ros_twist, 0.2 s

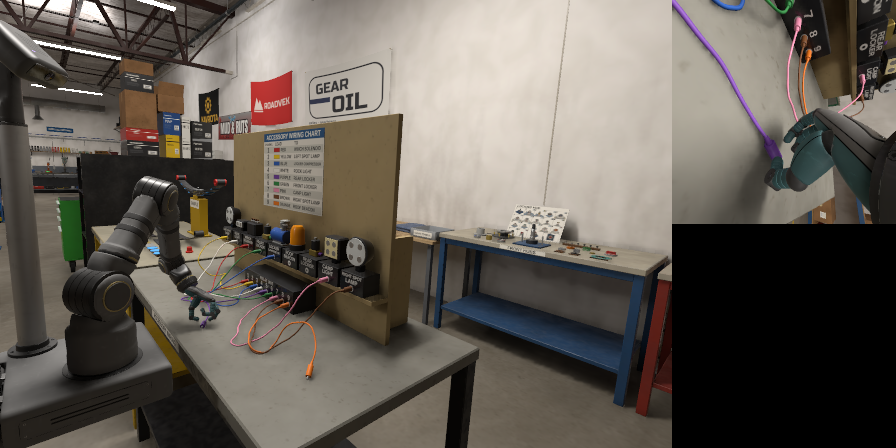R 345 183 896, -21 -35 -91, 86 -52 0, 14, tips 14 20 90, 14 59 92, 5 36 62. Base. Camera -34 -882 1383, 64 75 -15, 76 -65 4

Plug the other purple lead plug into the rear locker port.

twist: {linear: {x: 0.000, y: 0.000, z: -0.034}, angular: {x: 0.00, y: 0.00, z: 0.00}}
gripper: {position: 0.015}
thumb: {thumb_x: 0.000, thumb_y: 0.000, thumb_z: 0.000}
index: {index_x: 0.000, index_y: 0.000, index_z: 0.000}
middle: {middle_x: 0.000, middle_y: 0.000, middle_z: 0.000}
cmd_vel: {linear: {x: 0.000, y: 0.000}, angular: {z: 0.00}}
